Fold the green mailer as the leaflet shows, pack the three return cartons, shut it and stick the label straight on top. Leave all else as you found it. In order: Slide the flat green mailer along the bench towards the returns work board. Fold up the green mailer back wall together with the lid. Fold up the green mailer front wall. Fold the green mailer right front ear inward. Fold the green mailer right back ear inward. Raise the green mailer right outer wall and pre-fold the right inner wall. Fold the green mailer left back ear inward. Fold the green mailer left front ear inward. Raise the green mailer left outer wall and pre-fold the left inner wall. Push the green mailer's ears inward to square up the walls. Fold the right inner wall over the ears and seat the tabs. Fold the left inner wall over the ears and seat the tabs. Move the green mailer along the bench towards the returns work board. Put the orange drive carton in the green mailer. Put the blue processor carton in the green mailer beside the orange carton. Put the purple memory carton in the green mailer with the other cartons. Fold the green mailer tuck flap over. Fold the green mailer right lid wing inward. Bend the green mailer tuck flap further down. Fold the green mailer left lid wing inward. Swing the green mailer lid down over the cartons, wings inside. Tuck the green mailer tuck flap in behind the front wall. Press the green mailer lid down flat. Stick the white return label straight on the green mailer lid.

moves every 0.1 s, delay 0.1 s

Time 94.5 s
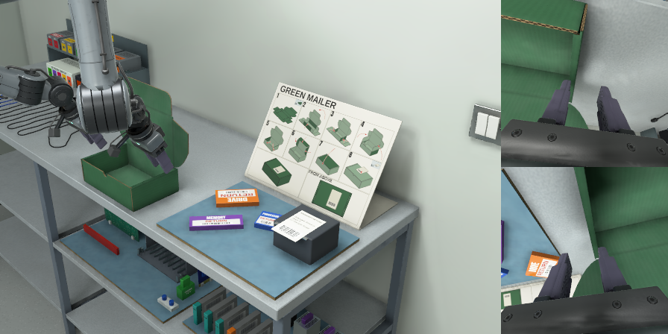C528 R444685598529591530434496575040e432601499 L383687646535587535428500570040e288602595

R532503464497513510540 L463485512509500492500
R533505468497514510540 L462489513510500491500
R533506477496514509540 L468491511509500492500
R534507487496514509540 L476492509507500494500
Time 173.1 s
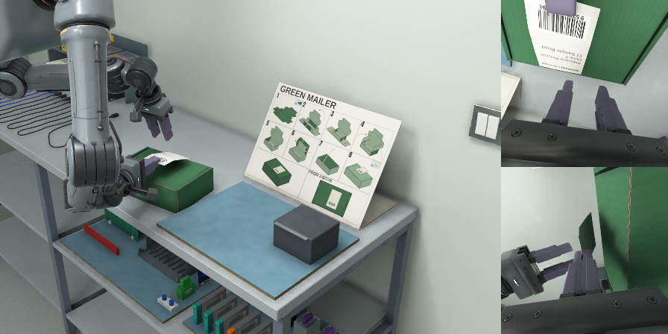C528 R436686607545503589499600498000e425628496 L441679628516595528414500550035e342630625

R502508501 L520523487
L515524491
L508523495
L502520498
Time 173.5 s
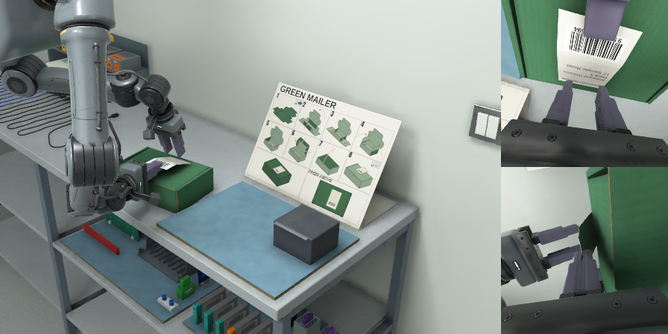C528 R437688607545503589498600497000e424629498 L447689624516595528414500550035e349628623

L500514500
L500509500
L500507500
R499499500500500500513 L500507501
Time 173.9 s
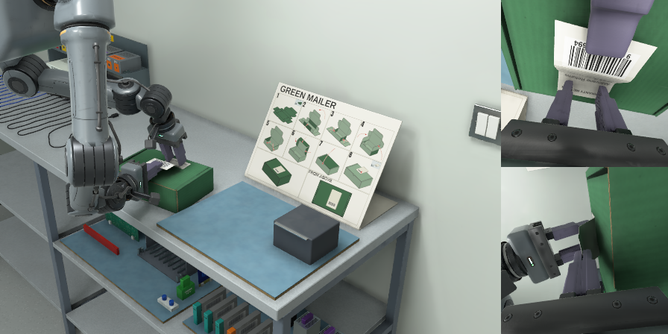C528 R437688607545503589498600497000e424629498 L447694623516595527414500550035e350628623

hold
hold
L499505501
R498500498
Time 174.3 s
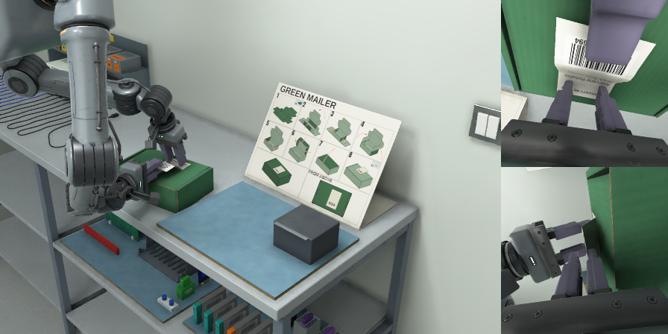C528 R437688607545503589498600497013e424629498 L447694623516595527414500551035e350628623

R494499489e501498496
R491498479
R493498470
R498499465 L499504500
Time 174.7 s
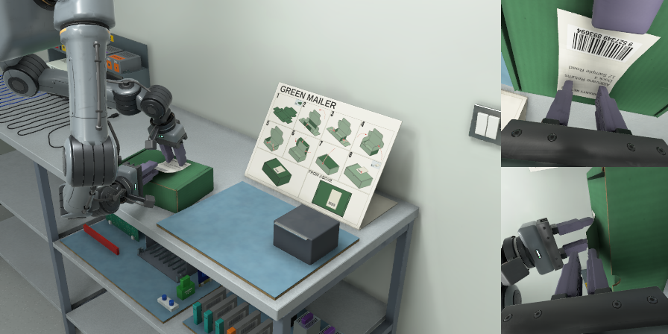C528 R434687599545504589498600497013e424626493 L447694624516595527414500551035e350628623

R510498461 L499496500
R522497460500501500540 L498488499
R528493462500500500540 L494487490
R529489466500500500540 L488494480
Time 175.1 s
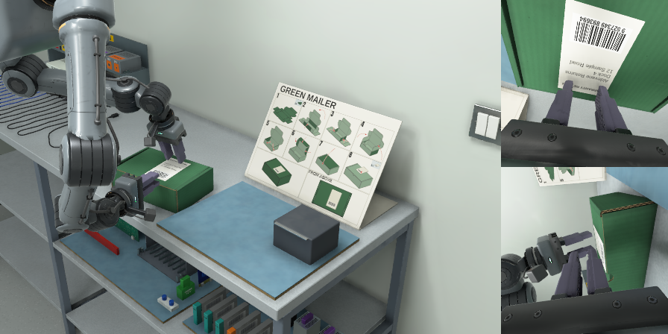C528 R441685582545504589498600497013e429619482 L446690622516595527414500551035e348629623

R529486468500500500540 L484498473
R528484471501500500540 L483500473
R523486477501500500540 L489506482
R517490483500501500540 L495512493
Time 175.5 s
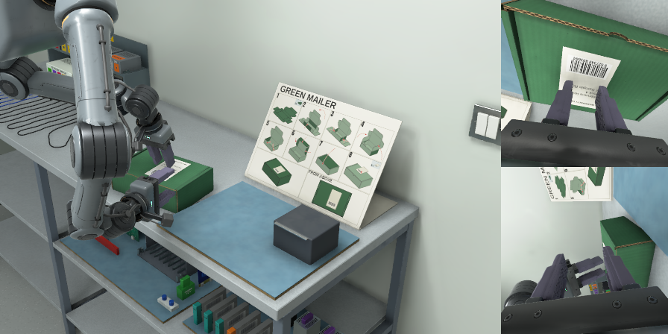C528 R452679569545504589498600497053e437610474 L440691611517595527414501551035e344630623

R510494491500501499540 L498514499
R503498498500500499537 L499512500
R500500500500500500500 L499507500
L499504500
